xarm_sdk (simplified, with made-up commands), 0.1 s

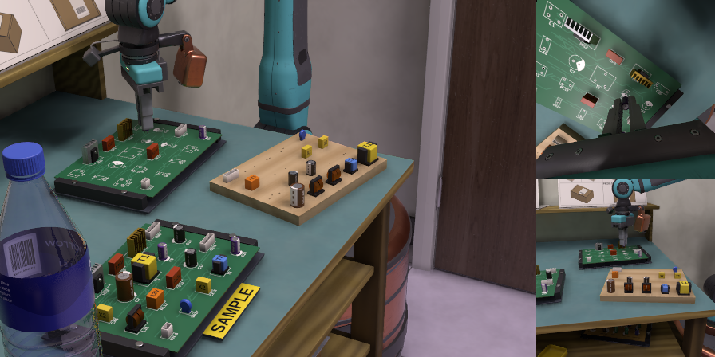R 558 43 913, 0 0 -100, -52 -86 0, 12. Camera 1655 1109 1582, -72 -52 -46, -58 82 -2
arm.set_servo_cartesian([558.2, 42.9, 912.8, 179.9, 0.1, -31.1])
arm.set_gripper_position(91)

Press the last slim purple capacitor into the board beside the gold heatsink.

arm.set_servo_cartesian([559.2, 38.9, 911.6, 180.0, 0.1, -28.0])
arm.set_gripper_position(0)
